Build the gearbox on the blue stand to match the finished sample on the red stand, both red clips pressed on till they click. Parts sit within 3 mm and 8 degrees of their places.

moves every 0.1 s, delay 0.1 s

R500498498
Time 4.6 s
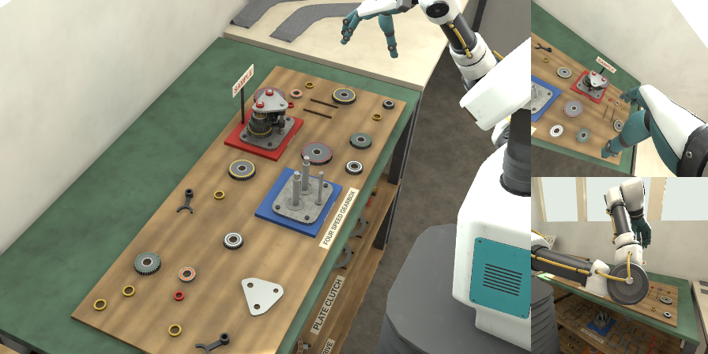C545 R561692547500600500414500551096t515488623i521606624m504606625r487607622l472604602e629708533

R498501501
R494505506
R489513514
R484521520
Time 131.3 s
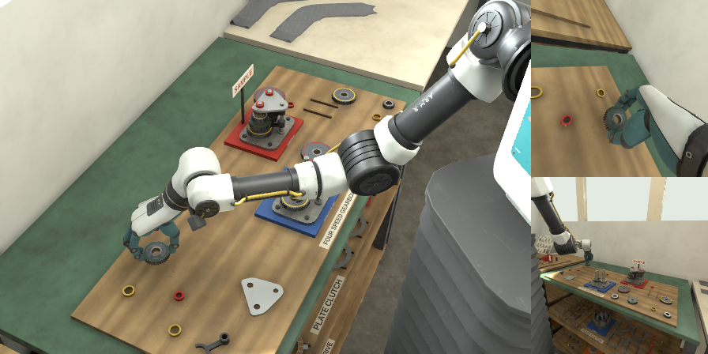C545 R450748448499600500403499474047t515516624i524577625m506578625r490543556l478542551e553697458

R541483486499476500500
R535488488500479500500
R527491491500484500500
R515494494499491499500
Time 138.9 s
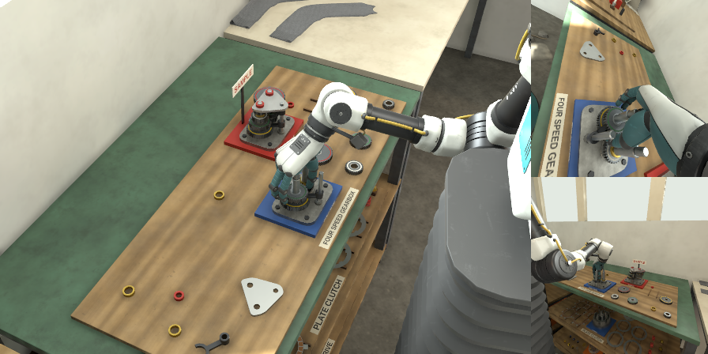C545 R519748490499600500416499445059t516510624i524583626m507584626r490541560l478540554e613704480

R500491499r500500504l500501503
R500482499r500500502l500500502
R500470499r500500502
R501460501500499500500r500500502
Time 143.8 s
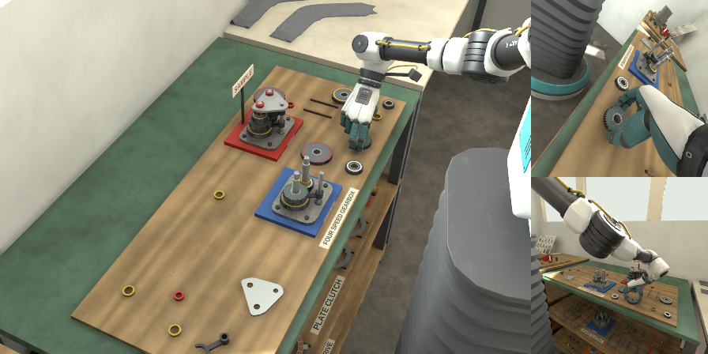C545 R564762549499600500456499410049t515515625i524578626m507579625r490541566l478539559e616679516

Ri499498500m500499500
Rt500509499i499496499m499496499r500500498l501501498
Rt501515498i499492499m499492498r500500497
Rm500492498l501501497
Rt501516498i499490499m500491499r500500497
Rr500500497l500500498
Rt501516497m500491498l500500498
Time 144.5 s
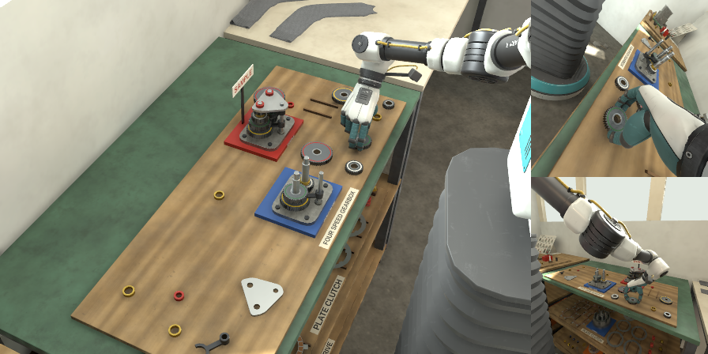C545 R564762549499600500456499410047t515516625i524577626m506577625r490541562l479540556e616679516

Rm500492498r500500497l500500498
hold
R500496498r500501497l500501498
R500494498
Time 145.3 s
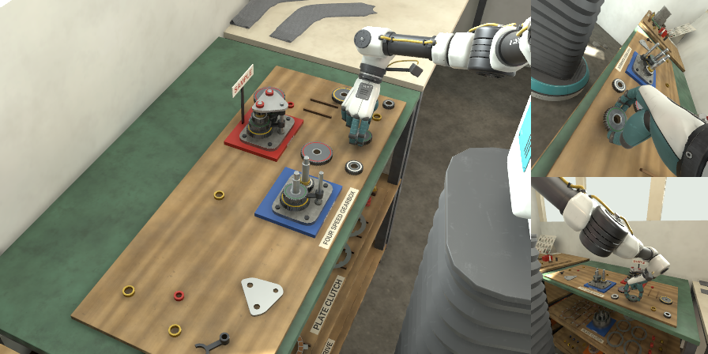C545 R563756549499600500454500411047t515516624i524577626m506577625r490542556l478542551e621675518

R470472488500514500500
R460472483500520500500
R456473479499523500500
R455472476500525500500
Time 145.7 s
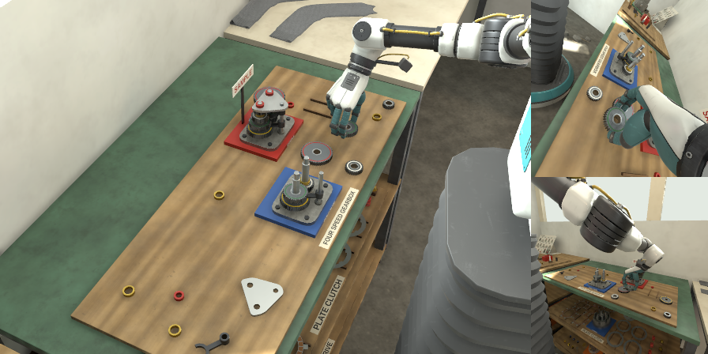C545 R549745543500600500433500426047t515516624i524577626m506577625r490542556l478542551e625673520

R459473472500526500500
R464474466500526501500
R470475462500526501500
R475475456500526500500
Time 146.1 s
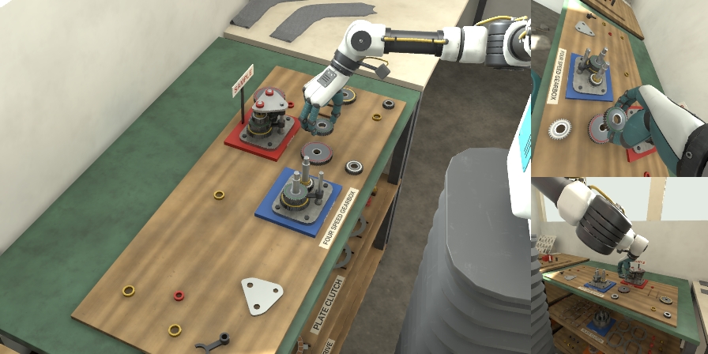C545 R534735531500600500411500454047t515516624i524577626m506577625r490542556l478542551e629675518

R480477452499526500500
R485480449500525501500
R490486452500524501500
R493494460500520500500
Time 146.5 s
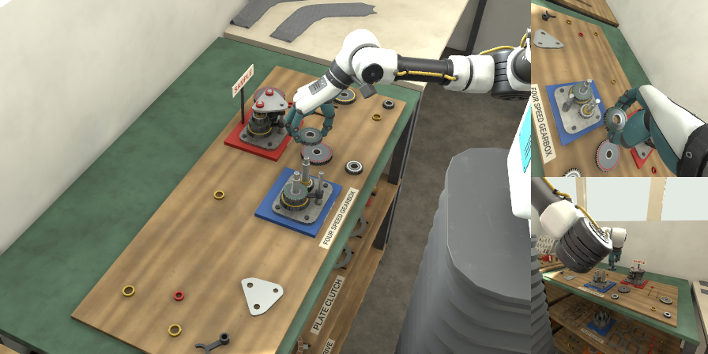C545 R527728511499600500401499487047t515516624i524577626m506577625r490542556l478542551e629689503

R495501471500515500500
R497505480500509500500
R499504489500504500500
R500502496
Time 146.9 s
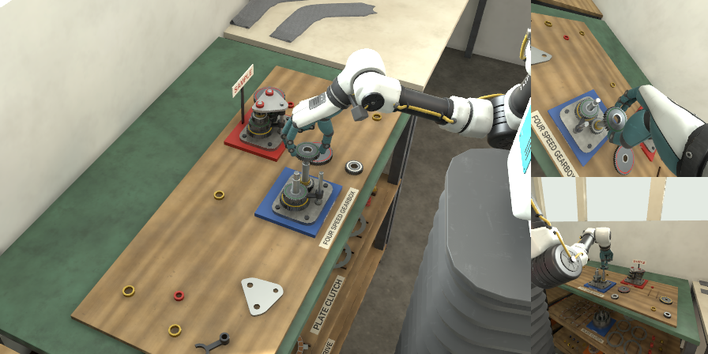C545 R526729502499600499400499503047t515516624i524577626m506577625r490542556l478542551e626700487

R500500499t500516498r500501500
hold
hold
hold
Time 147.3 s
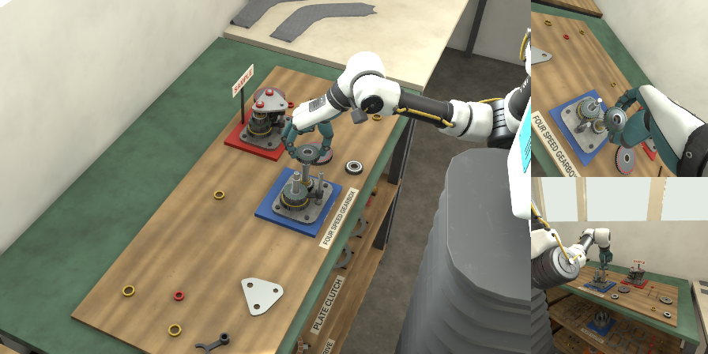C545 R526730502499600499400499503047t514516625i524577626m506577625r490543556l478542551e626700487

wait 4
R499499500
hold
hold
hold
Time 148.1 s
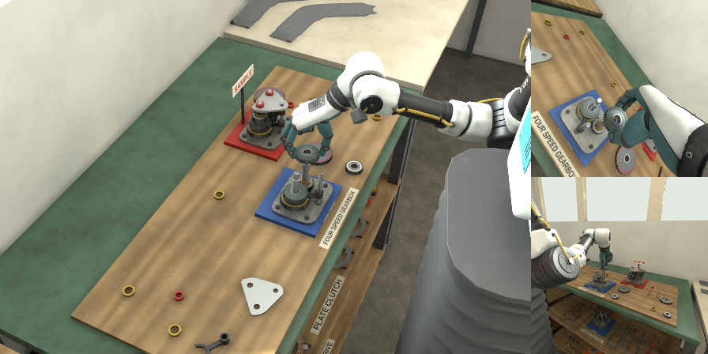C545 R525730502499600499400499502047t514516625i524577626m506577625r490543556l478542551e626700487

R499504499501501500500
R498509499
R498512499
R499511499
R500512499
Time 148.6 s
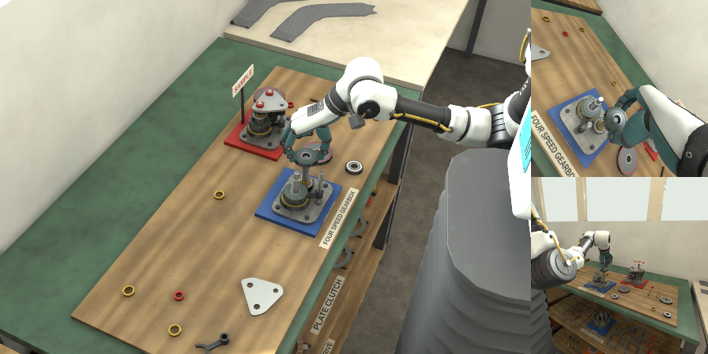C545 R525734503499600500400499503047t514516625i524577626m506577625r490543556l478542551e625702484

R501515499
R500525499
R499532500
R499526499
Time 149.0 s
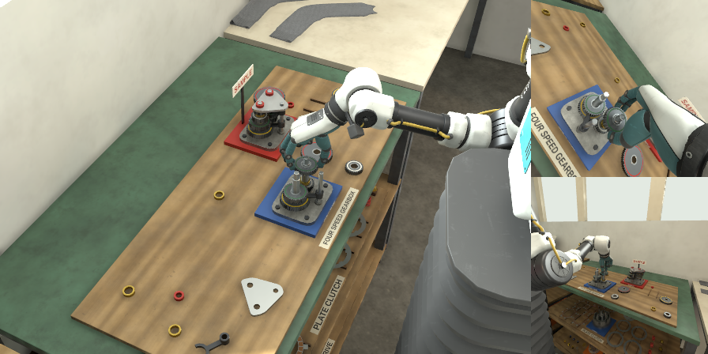C545 R525743502499600500400499503047t514515625i524576626m506577625r490543556l478542551e625703480

R500513499501500500500
hold
R500499500
hold
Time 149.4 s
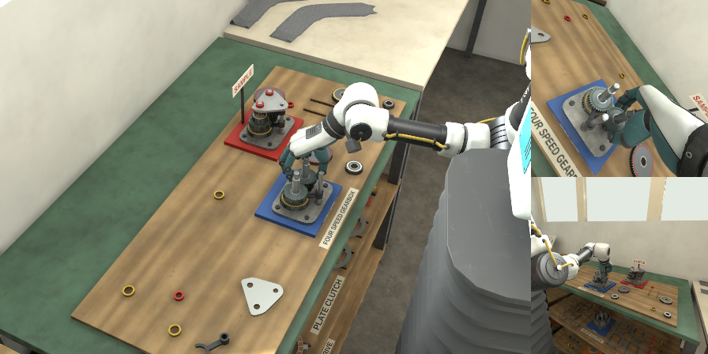C545 R525748503499600500400499503047t515515625i524576626m506577625r490543556l478542551e625704478

hold
R499499499t500509499i500496499m500496499
Rt499500500i500499500m500499500
Rt500498500i500502500m500502500
Rt500496500i500505500m500505500
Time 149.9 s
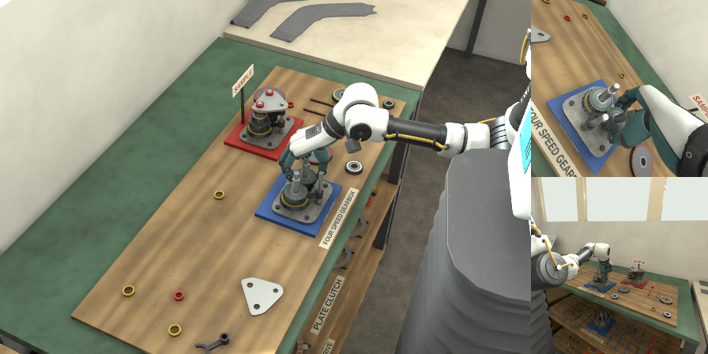C545 R525748503499600501400499503050t514513625i524577626m506577625r490543556l478542551e625704478

Rt500495500i500507500m500507500r500499502l500499501
R500499499t500497500m500505500r500498504l501497503
Rt501499500i500502500m500502500r500499503l500499504
Rt501501500r500499506l500499503
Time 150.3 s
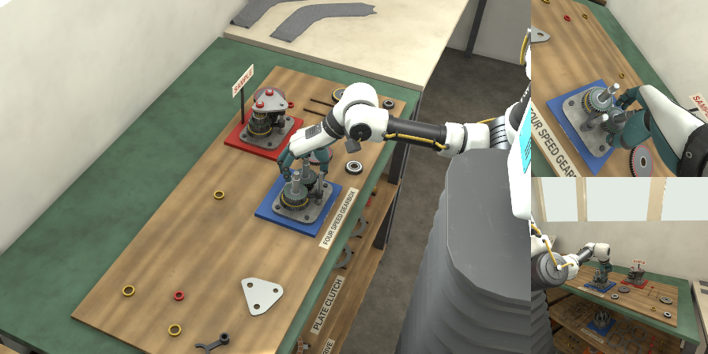C545 R525748503499600501400499503060t515509625i524584626m506584625r490541559l478540554e625704478

R500494499l500501504
R500487499r500499505l501499504
R500474499r500500502l501499504
R500462499r500500502
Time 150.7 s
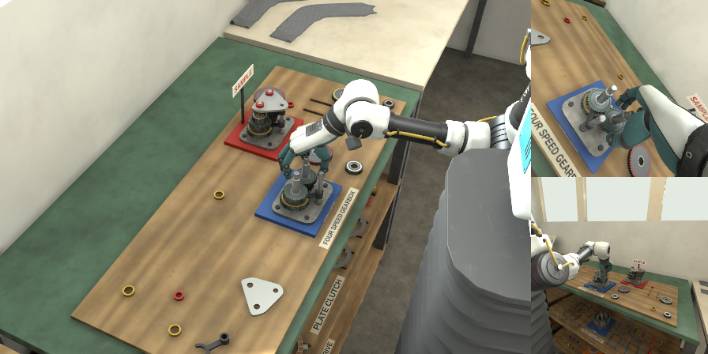C545 R525744503499600501400499503059t515510625i524583626m506584625r490540565l479539559e625703480

R492455499499501500500
R478455499497503500500
R461472499495505499500
R447498499494507500500
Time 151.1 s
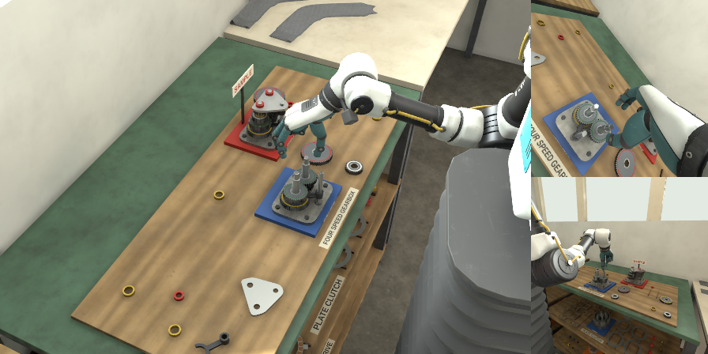C545 R517728503499600497400499507059t515510625i524583626m506584625r490540566l479539560e615702483

R442522498493508500500
R443535498493509501500
R447541499494508501500
R452542499495507501500
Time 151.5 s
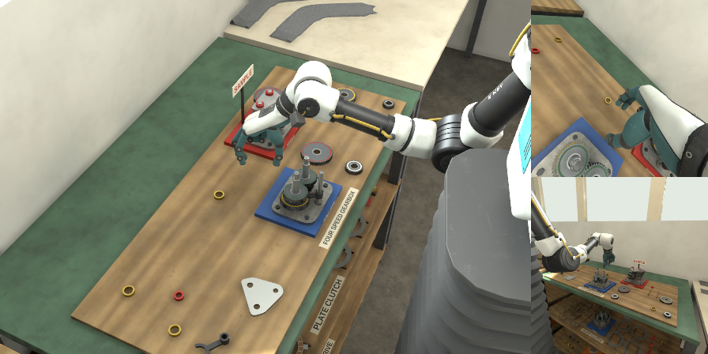C545 R494740502498599487402501518059t515510625i524583626m506584625r490540566l479539560e592701474

R457539499496507502500
R463534498496506502500
R472527499497505502500
R481519500499504502500
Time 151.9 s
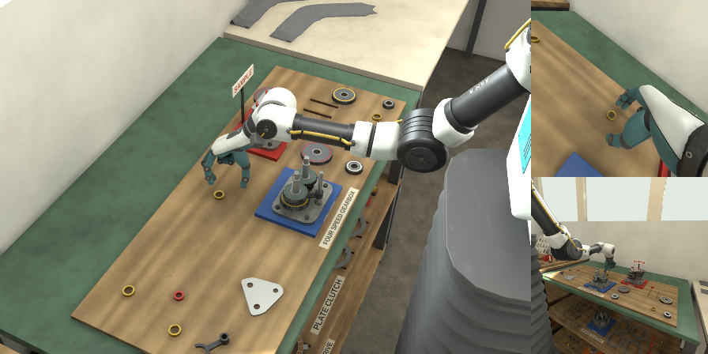C545 R478755502496598480403501526059t515510625i524583626m506584625r490540566l479539560e575694472

R490511499
R497504499
hold
R501499499500500500500
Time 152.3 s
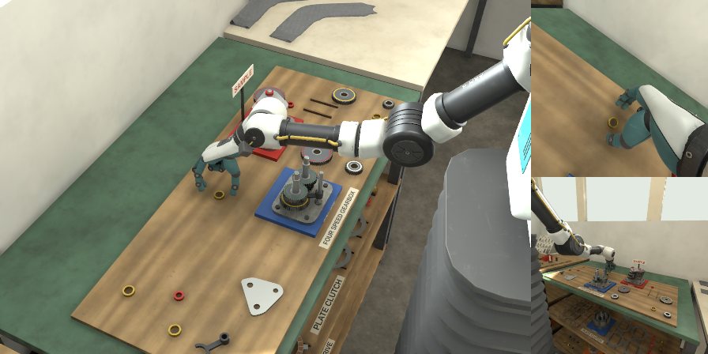C545 R475758502494598480404500528059t515510625i524583626m506584625r490540566l479539560e571692472

hold
hold
hold
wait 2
R502497499
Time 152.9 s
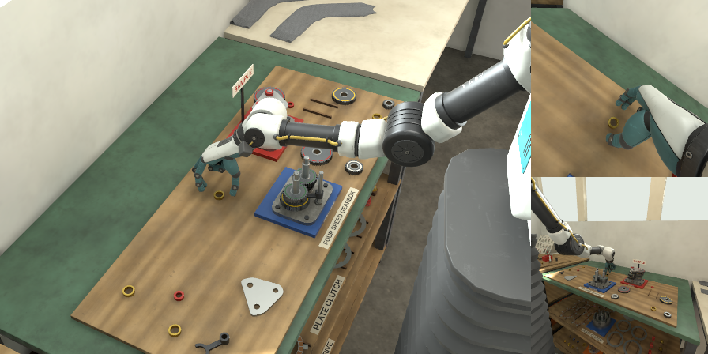C545 R475758502495598480404500528059t515510625i524583626m506584625r490540566l479539560e571692472

hold
hold
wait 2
Rt500496500i498505501m499491498
Rt499489501i495513501m499474485
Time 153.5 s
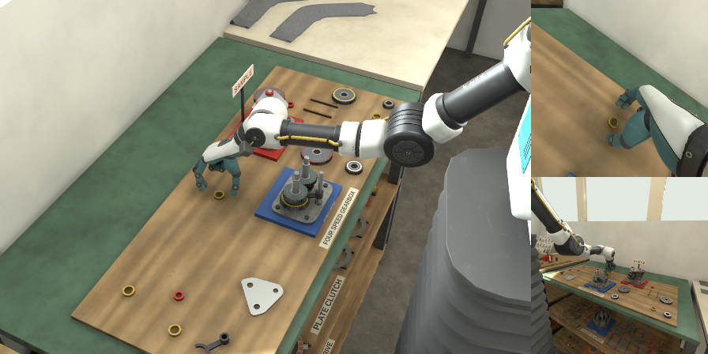C545 R475758502495598480404500528059t515510625i524584626m506583625r490540566l479539560e571692472

Rt500482499i494518499m499466467
Rt500483498i493515497m501472455
Rm501486471
Rt500495499
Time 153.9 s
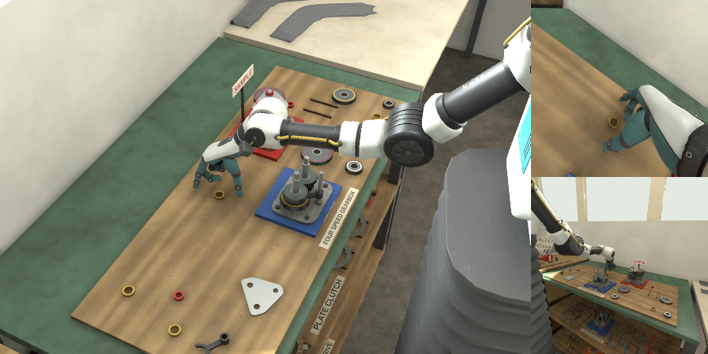C545 R475758502495598480404500528069t515491624i516603625m506545584r490540566l479539560e571692472

Rm500499494
Rt500499500i500501500
Rm500501496
hold
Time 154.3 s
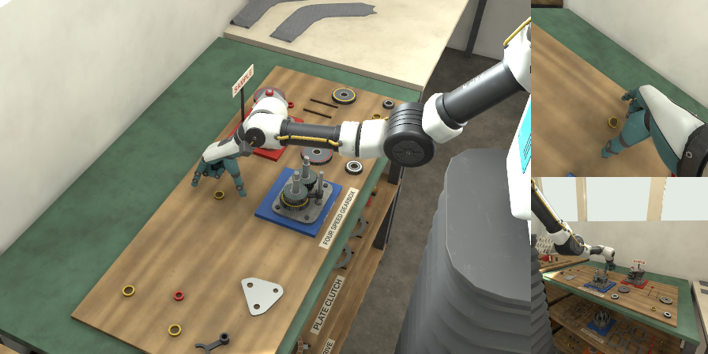C545 R475758502495598480404500528072t515488623i515606624m506543575r490540566l479539560e571692472

hold
Rt500511502i500491502
Rt500514502i500488502
Rt500514501i500487501
Ri500489493
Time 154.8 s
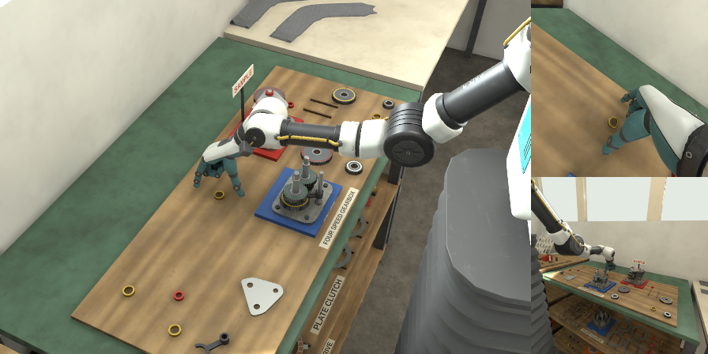C545 R475758502495598480404500528057t515498625i515595626m506544574r490540566l479539560e571692472

Ri500489488
Ri501489483
Rt500499497i501490489
Rt501505493i501495494
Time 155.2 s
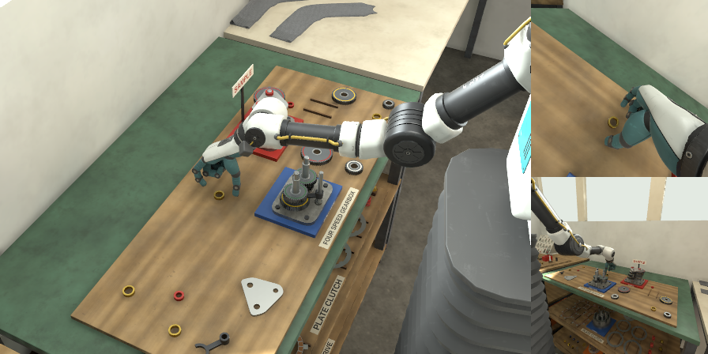C545 R475758502495598480404500528042t515504625i516579610m506544574r490540566l479539560e571692472

Rt501511485i500497499
Rt500511484i500497500
Rt500509488
Rt499498501
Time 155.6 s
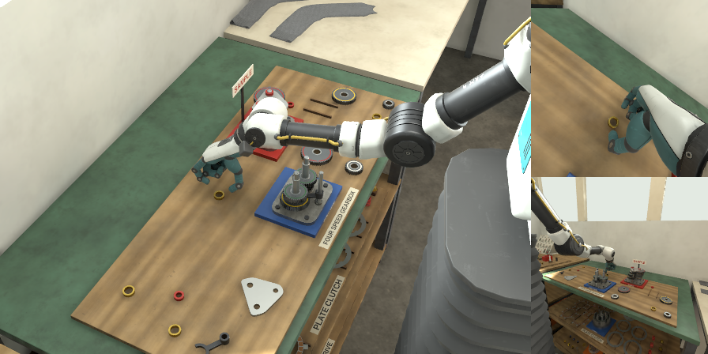C545 R475758502495598480404500528028t516516609i516574608m506544574r490540566l479539560e571692472

Rt500502500i501495499m500500499r500500499l500500499
Rt500503498i500499499m500500501r499500500l500501500
Rt501506496i501497499m500500499r500500499l500500499
Rt501502498i500502500m500500501r500500501l500500501
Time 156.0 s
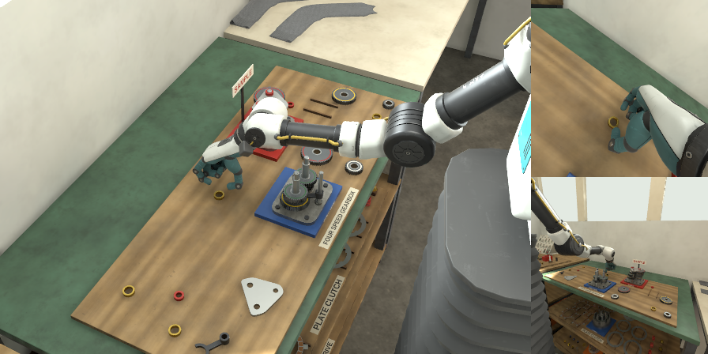C545 R475758502495598480404500528022t516520607i517570607m506544574r490540566l479539559e571692472

R501500499t501501500
R501504498500501500500
R501509498
R501513498
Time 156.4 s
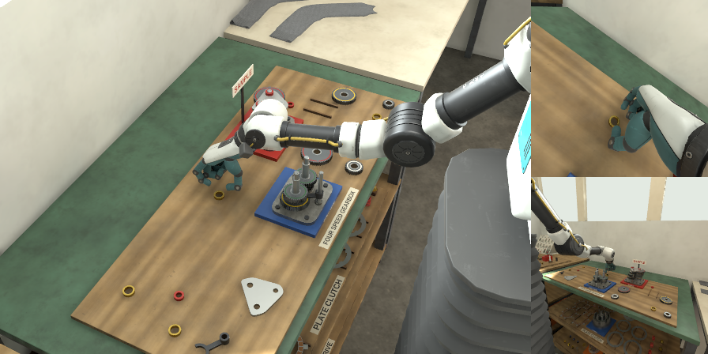C545 R475760502494598480404500529022t517521607i517572607m506544575r490540567l478539560e571692471

R501514499
R501511499
R501508499
R501505499
